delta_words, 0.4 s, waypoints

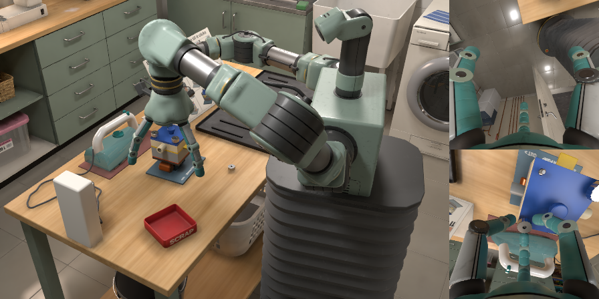R -204 901 1476, 0 100 0, -64 0 -77, 32, tips 0 -24 147, 21 12 146, -21 12 146. L -108 584 828, 0 100 0, 28 0 96, 142, tips 0 82 147, 71 -41 147, -71 -41 147. Base. Camera 1060, 0 57 82, 100 0 0

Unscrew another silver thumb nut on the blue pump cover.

R right 0 cw 35 close 14t500509500i494497500m505497500 L right 0 tipaway 0 B500500500
